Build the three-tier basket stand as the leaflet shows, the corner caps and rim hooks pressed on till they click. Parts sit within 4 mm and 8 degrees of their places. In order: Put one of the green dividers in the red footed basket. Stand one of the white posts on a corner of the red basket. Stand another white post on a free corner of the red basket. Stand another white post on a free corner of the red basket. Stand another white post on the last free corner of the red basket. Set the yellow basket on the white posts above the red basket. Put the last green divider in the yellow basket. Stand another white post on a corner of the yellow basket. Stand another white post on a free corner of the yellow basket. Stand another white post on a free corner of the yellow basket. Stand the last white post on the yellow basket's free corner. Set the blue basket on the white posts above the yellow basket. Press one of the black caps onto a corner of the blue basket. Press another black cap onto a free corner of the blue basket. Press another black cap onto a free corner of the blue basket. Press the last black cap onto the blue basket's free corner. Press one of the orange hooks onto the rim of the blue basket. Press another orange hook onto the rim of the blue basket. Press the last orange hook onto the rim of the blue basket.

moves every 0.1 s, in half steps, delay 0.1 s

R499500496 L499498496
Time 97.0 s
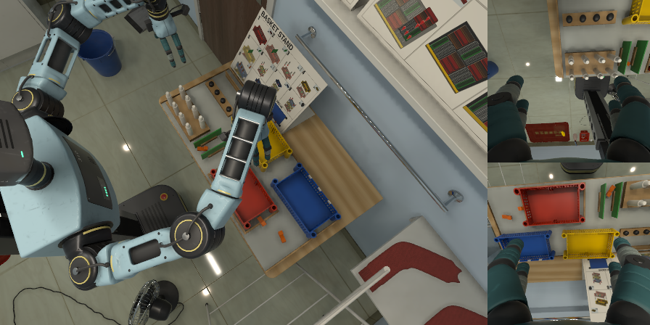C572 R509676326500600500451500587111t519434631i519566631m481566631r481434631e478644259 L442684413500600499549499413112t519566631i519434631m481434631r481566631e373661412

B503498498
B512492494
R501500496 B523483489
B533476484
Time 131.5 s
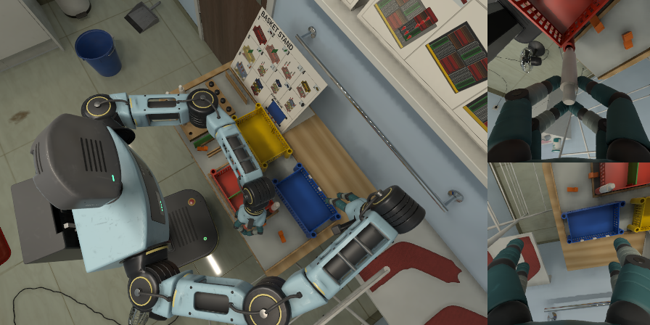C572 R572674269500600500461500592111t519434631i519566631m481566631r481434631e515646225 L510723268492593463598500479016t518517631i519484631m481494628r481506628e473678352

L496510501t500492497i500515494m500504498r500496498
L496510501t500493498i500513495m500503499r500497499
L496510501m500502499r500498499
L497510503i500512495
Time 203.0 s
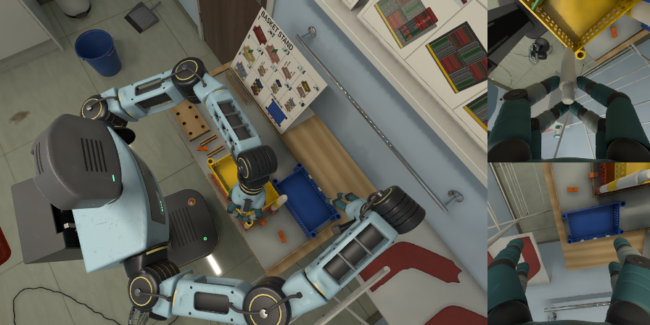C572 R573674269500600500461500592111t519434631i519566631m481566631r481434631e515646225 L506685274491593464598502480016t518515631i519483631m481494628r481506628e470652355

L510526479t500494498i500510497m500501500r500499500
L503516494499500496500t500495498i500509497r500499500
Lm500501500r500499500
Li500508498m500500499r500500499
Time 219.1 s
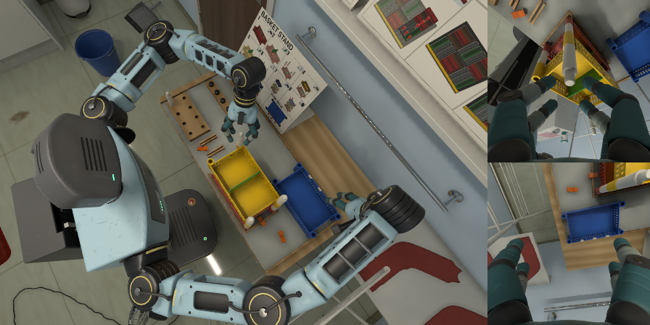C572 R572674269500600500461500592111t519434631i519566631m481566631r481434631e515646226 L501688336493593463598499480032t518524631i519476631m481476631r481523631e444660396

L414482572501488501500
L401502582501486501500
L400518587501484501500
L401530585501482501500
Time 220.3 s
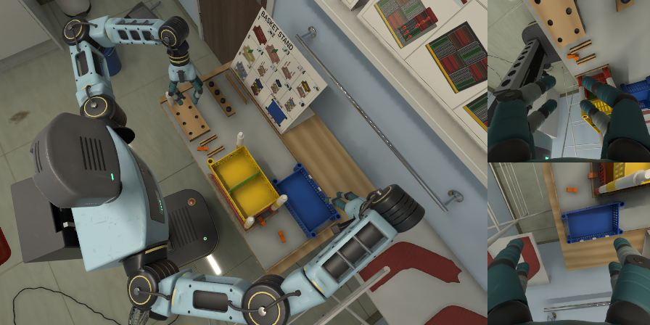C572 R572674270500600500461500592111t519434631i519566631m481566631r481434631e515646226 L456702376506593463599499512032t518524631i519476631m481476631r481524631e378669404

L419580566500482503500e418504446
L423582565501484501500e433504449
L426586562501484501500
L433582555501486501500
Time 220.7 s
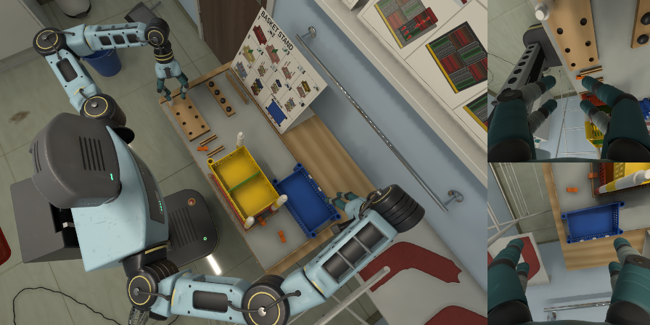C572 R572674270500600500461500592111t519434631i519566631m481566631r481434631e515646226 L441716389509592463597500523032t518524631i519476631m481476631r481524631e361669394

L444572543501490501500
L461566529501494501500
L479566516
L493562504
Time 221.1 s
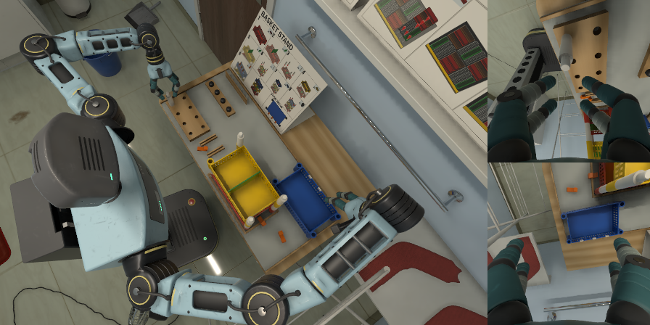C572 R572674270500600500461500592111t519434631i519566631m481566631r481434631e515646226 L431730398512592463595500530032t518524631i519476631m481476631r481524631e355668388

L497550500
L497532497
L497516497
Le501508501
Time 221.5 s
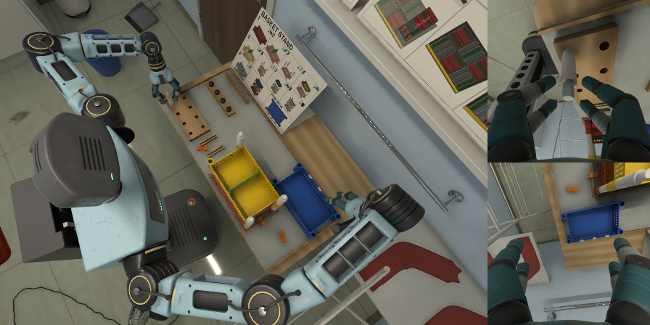C572 R572674270500600500461500592111t519434631i519566631m481566631r481434631e515646226 L430740399511592463595500530032t518524631i519476631m481476631r481524631e357668389

hold
hold
hold
L500498497
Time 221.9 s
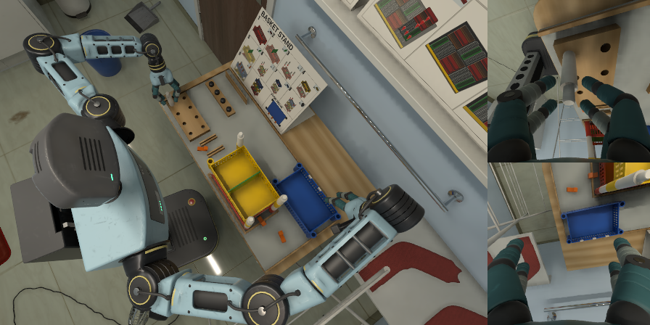C572 R572674270500600500461500592111t519434631i519566631m481566631r481434631e515646226 L430741399511592464595500530032t518524631i519476631m481476631r481524631e357669389

L501496496t500495500i500505500m500506500r500495500
Lt500490500m500510500
Lt500496500i500505500m500505500
Lt500495500i500505500m500505500r500495500
Li500505500m500503500r500495500
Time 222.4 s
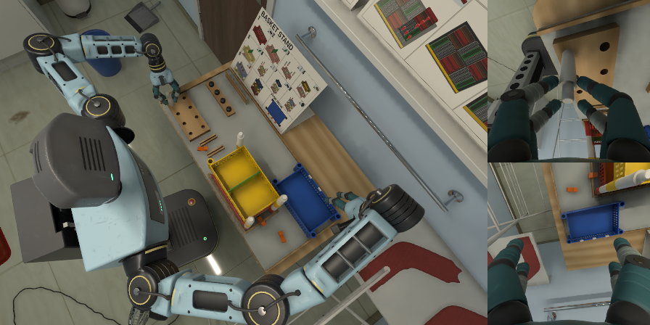C572 R572674270500600500461500592111t519434631i519566631m481566631r481434631e515646226 L431741399511592464595500530021t518517631i519480631m481482631r481520631e357669389

hold
Lt500493497i500513495m500512495r500489496
Lt500485493i500524488m500522489r500479489
L497496497t500483492i500527486m500523487r500478488
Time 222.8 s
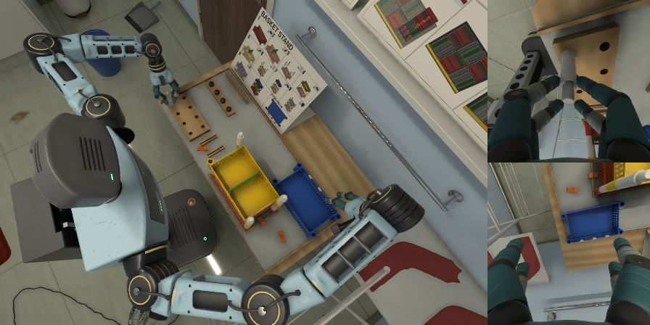C572 R572674270500600500461500592111t519434631i519566631m481566631r481434631e515646226 L431741399511592464595500530018t518516631i519482631m481487630r481514630e357669389

L497484497t500486494i500523489m500513493r500487493
L499468496t500486494i500522490m500511495r500489495
L503454491501502499500t500486495m500510496r500490496
L508442483503504500500t500487495i500521491m500509496
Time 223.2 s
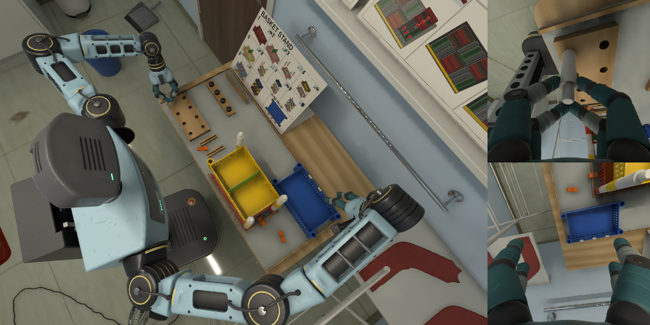C572 R572674270500600500461500592111t519434631i519566631m481566631r481434631e515646226 L430738399511593464595500531015t518515630i519484631m481495626r481506627e356668388

L521430461503512500500r500491496
L533418440503522500500t500488495i500519492m500508496r500492496
L542412421503530500500t500489496i500518493m500507497r500493497e527512529
L547412414504534501500i500517493m500506497r500494497
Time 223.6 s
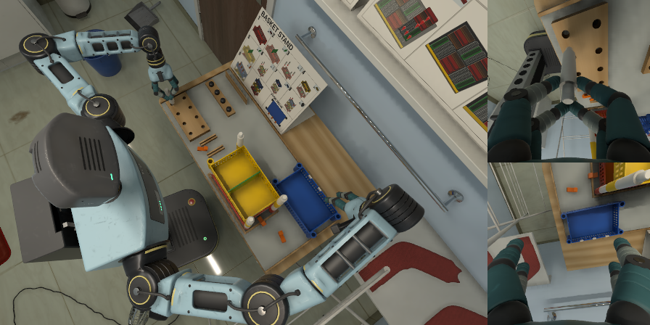C572 R572674270500600500461500592111t519434631i519566631m481566631r481434631e515646226 L434726393509593465597499524016t518515630i519484631m481495627r481507627e356668388

L548416410504536501500
L548420407503540500500t500490497i500516494m500505498r500495498
L549424403500542500500
L551426402500542500500m500504498
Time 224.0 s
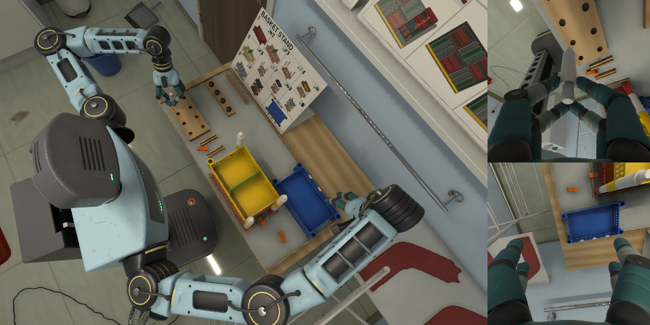C572 R572674270500600500461500592111t519434631i519566631m481566631r481434631e515646226 L442711378501595467600499502016t518515630i519483631m481495627r481507628e366669397

L555432400499544501500t501491497i500515494r500496498
L556436399499544501500t501492497i500514495m500503499r500497499
L556442396496544501500i500513495m500502499r500498499
L558444394496542501500t500493498i500512496m500501500r500499500e666472513
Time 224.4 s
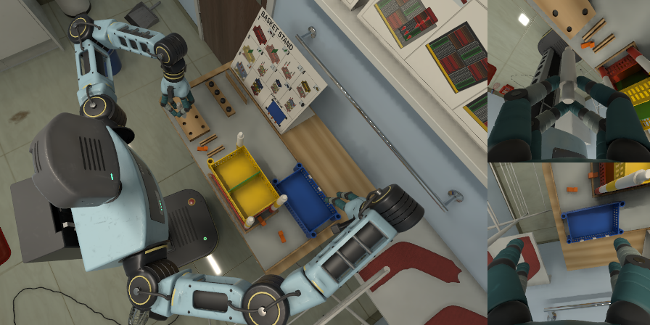C572 R572674270500600500461500592111t519434631i519566631m481566631r481434631e515646226 L452698360492595469597500475016t519515631i519483631m481495627r481507628e389668407

L559452390494542503500e670466491
L560458389496540501500i500511496m500501500
L562468387493536502500t500493498r500499500
L562476390493532502500t500494498i500510497m500500499r500500499
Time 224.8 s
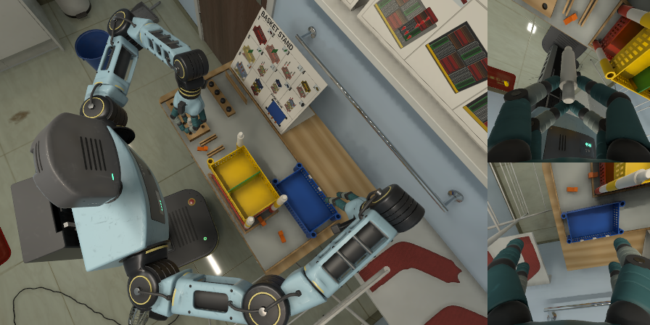C572 R572674270500600500461500592111t519434631i519566631m481566631r481434631e515646226 L462689342482594471587502451017t519516631i519483631m481494628r481508628e420662407

L556488399493528502500i500509497m500499500r500501500
L548498413494522500500t500495498
L531512439496514499500
L516522466t500494498i500511497m500501500r500499500
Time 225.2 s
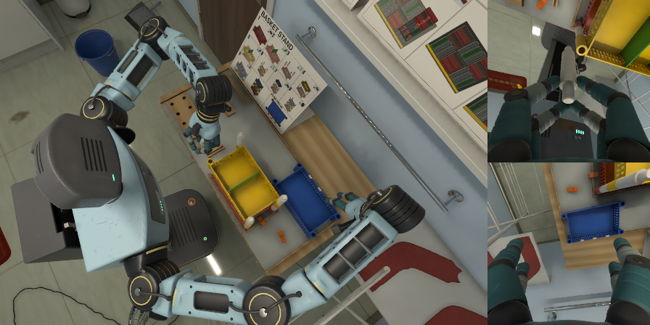C572 R572674269500600500461500592111t519434631i519566631m481566631r481434631e515646226 L473686324475593472577501436017t519516631i519483631m481493628r481509628e443659397

L505520486t500492498i500512496m500502499r500497499
L500510497499502499500t500492497i501513495m500503498
Li501512495m500503499
Lt500493498i501511496m500501500r500499500
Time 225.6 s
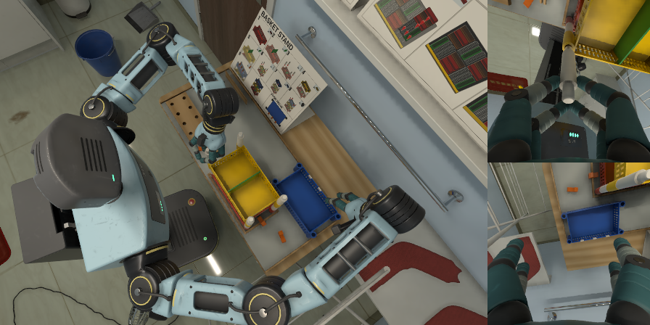C572 R572674269500600500461500592111t519434631i519566631m481566631r481434631e515646226 L475689319475593472574500433017t519516631i519483631m481494628r481508628e447660394

hold
hold
Lt500494498i501510497m500500499r500500499
L496500501i501509497m500499500r500501500
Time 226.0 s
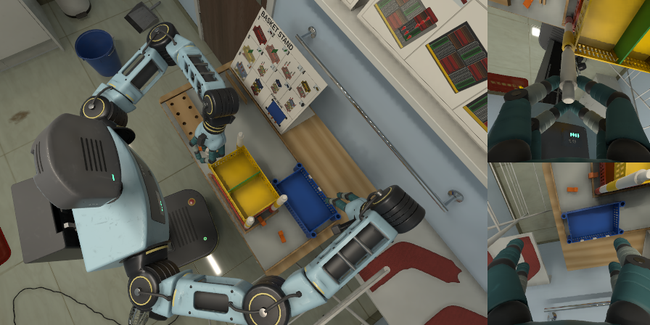C572 R572674269500600500461500592111t519434631i519566631m481566631r481434631e515646226 L475689319475593472574500433017t519516631i519483631m481494628r481508628e447660394

Lt500495498i501508497r500502500
L496500501i501509497m500499501
Li501510496r500499500
Lt500493498i501512496m500502499r500497499
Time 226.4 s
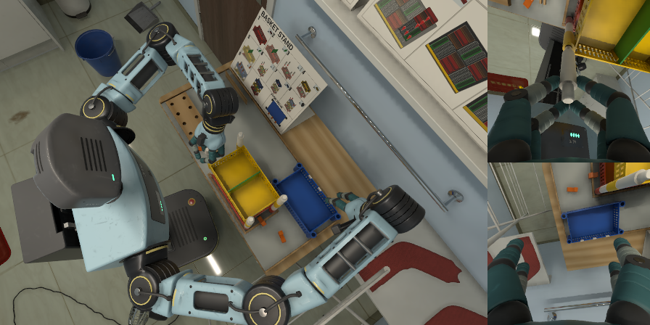C572 R572674269500600500461500592111t519434631i519566631m481566631r481434631e515646226 L475690319475593472574500433017t519516631i519483631m481493628r481510628e447660394

Lt500492497i501513495m500504498r500496498
Li501513495
L497500500i501512495m500502499r500498499
L496504499497498500500i501512496
L496508499i501513495m500503499r500498499
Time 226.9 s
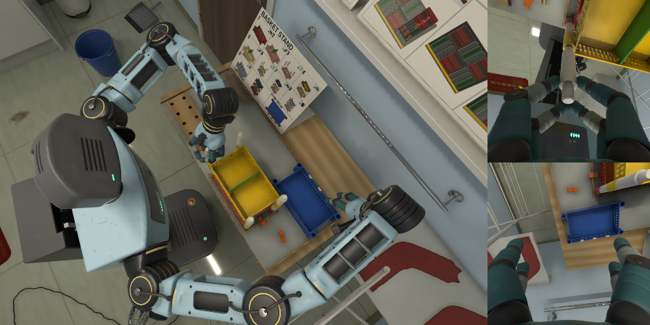C572 R572674269500600500461500592111t519434631i519566631m481566631r481434631e515646226 L475690320475593472574500433016t519515631i519483631m481494628r481508627e447660394

L497510500i502514495r500497499
L497512500i502514495
L497512500i502514495
L497512500499500499500i502514495
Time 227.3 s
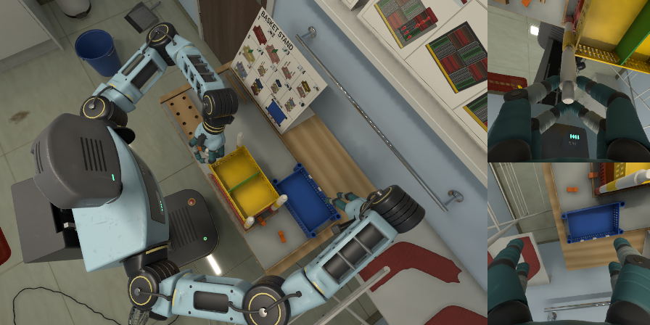C572 R572674269500600500461500592111t519434631i519566631m481566631r481434631e515646226 L475691319475592471575500433016t519515631i519483631m481494628r481507628e446661395

L497512500i502513495
L497512500i502513495r500498499
L497512500i502513495
L497514500i502513495m500502499
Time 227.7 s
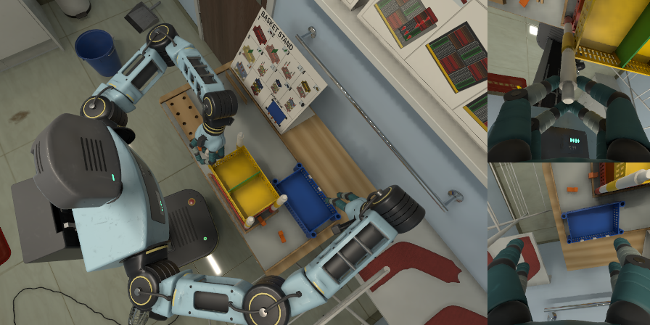C572 R572674269500600500461500592111t519434631i519566631m481566631r481434631e515646226 L475694319475592470575499434016t519515631i519483631m481494628r481507628e446663396

L499514499i502513495
L499510499i502513495
Li502513495
Li502513495
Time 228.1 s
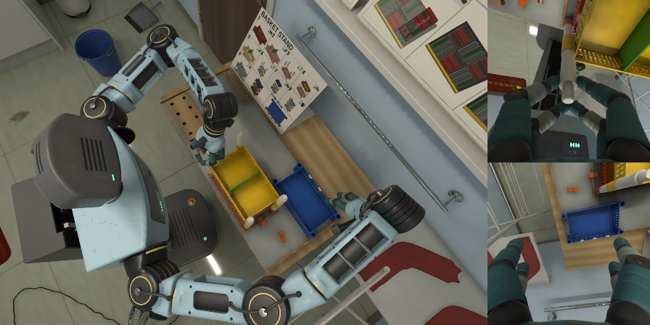C572 R572674269500600500461500592111t519434631i519566631m481566631r481434631e515646226 L475696319475592470575499433016t519515631i519483631m481494628r481508628e446664396

Li502513495
Li502513495
L497500500i502513495
Lt500496499i501507498m500501500r500499500
Lt500499500i500499500m500501500r500500501
Lt500502500i500498500m500498500r500502500
Lt500504500i500496500m500496500r500504500
Lt500508500i500493500m500488501r500510501
Lt500508500i500493500m500486502r500512502
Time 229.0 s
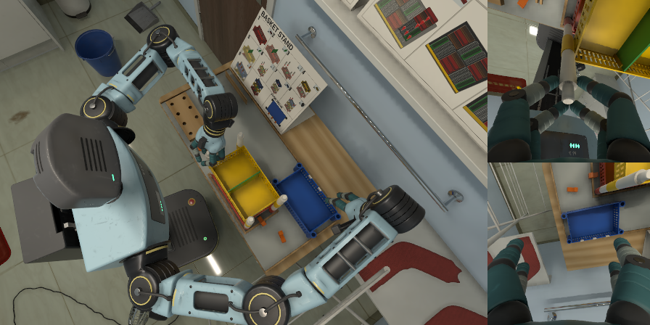C572 R572674269500600500461500592111t519434631i519566631m481566631r481434631e515646226 L475696319475592470575499433023t519518631i519480631m481492628r481510628e446664396

L497500500t500504500i500497500m500488502r500511502
Lm500492502
R496504504500496500500 L497492500r500505501
R494516509500492500500 L497478500m500497501r500503501
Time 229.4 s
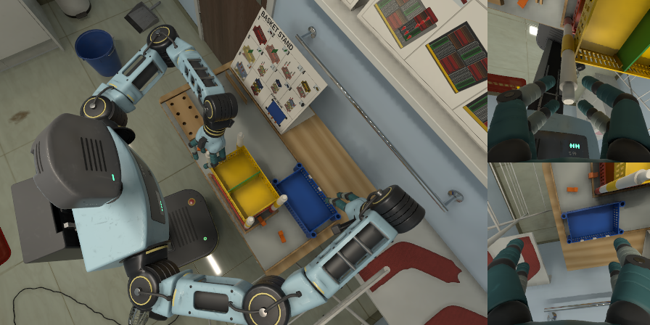C572 R572674269500600500461500592111t519434631i519566631m481566631r481434631e515646226 L475697319475592470575499433033t519524631i519475631m481478630r481521630e446664396

R492538523500476500500 L497460500e501476496
R489566540500456500500 L496444501
R488584550500438500500 L489430514
R487592554500428500500 L477420536
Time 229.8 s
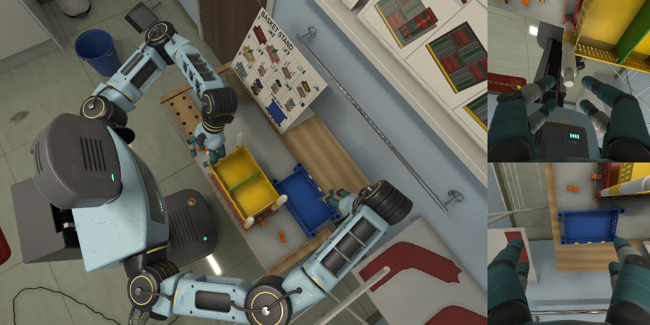C572 R571683274500600499445500583111t519434631i519566631m481566631r481434631e516649226 L475689319475592470575499433032t519524631i519476631m481477631r481524631e446660395

R487588551501422499500 L462430563
R487584548503422500500 L449452584
R488582544501422501500 L442492594
R489582540500422500500 L441532596
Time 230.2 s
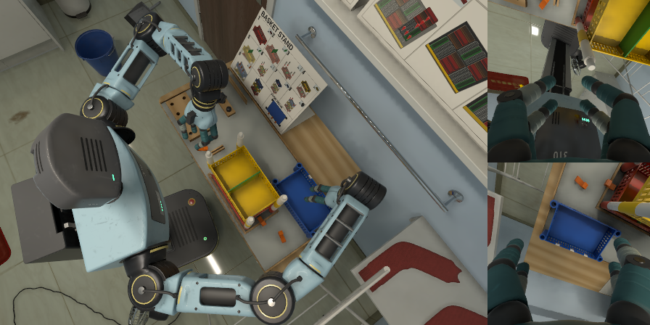C572 R570699283500600500412500548111t519434631i519566631m481566631r481434631e518656227 L469678331476592470575498434032t519524631i519476631m481476631r481524631e438657400

R489584537501422499500 L445562591
R491584536501422499500 L451576583
R492588534501422499500 L457570567
R492592531501424499500 L466554550
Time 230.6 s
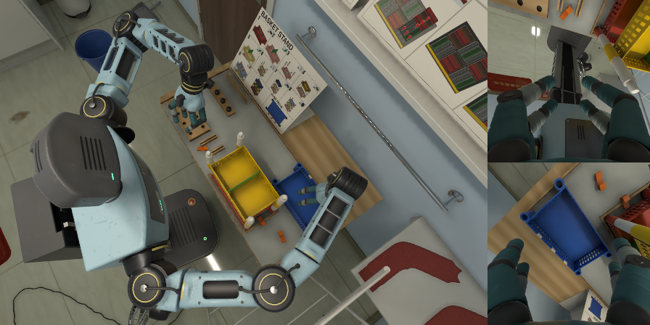C572 R569714291500600499400500500111t519434631i519566631m481566631r481434631e520663231 L459688347476592469575498434032t519524631i519476631m481476631r481524631e419664408

R492598528501426499500 L478532532
R495602523501430499500 L489514514
R496594516501442499500
R499576507501462499500 L499500499501500501500
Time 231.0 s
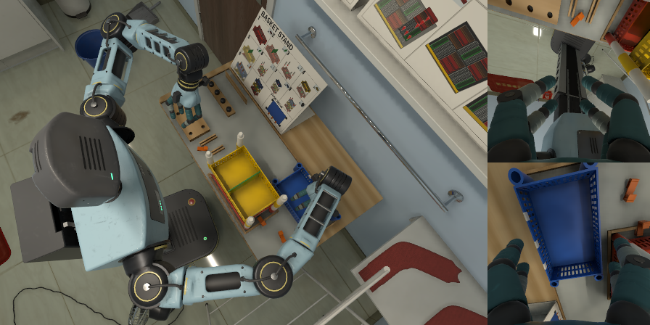C572 R568732296500600500410500456111t519434631i519566631m481566631r481434631e520670236 L456694353475592470575498434032t519524631i519476631m481476631r481524631e409668409

R497550503501480499500
hold
R497508497
hold
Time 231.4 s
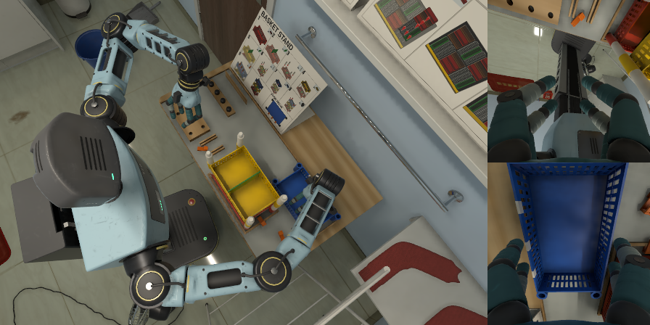C572 R567741297500600500417500444111t519434631i519566631m481566631r481434631e520675238 L456694353475592470575499434032t519524631i519476631m481476631r481524631e409668409

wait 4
L500500497
hold
hold
hold
L497498497
Rt500495498i500505498m500505498r500495498
Rt500485493i500515493m500515493r500485493
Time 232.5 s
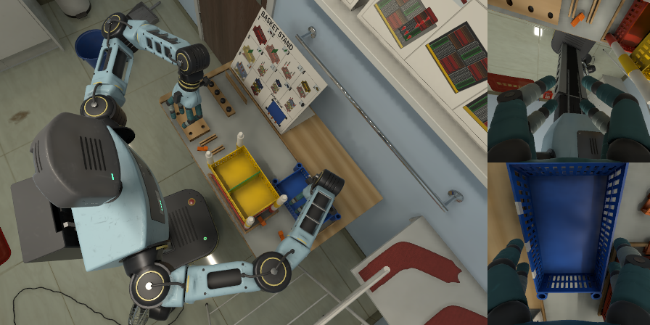C572 R567741297500600500417500445111t519434631i519566631m481566631r481434631e520675237 L456694353475592470575499434032t519524631i519476631m481476631r481524631e410668409

Rt500477486i500523486m500523486r500477486
Rt500477484i500524484m500524484r500476484
Rt500485488i500517487m500517487r500483487
hold
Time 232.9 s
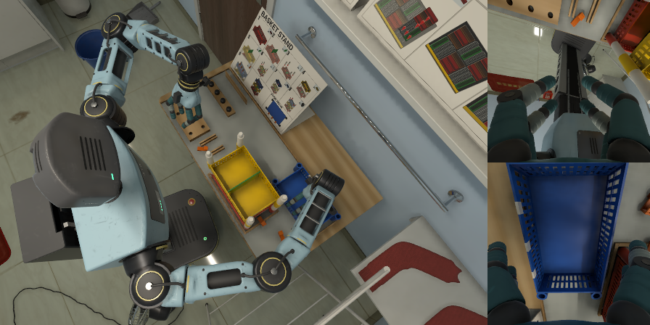C572 R567741297500600500417500445111t519413619i519585621m481585621r481415621e520675237 L456694353475592470575499434032t519524631i519476631m481476631r481524631e410668409

hold
hold
R499510499t500505504i500495503m500495503r500505503
R499522499
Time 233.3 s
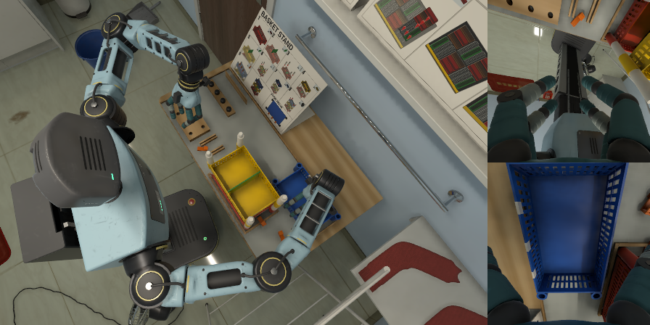C572 R567741297500600500417500445111t519406613i519594613m481594613r481406613e520675237 L456694353475592470575499434032t519524631i519476631m481476631r481524631e410668409

R499534499
R499538499t500502501i500499501m500499501r500501501
R497538497t500504503i500494504m500494504r500506504
R497532497t500502501i500499501m500499501r500501501
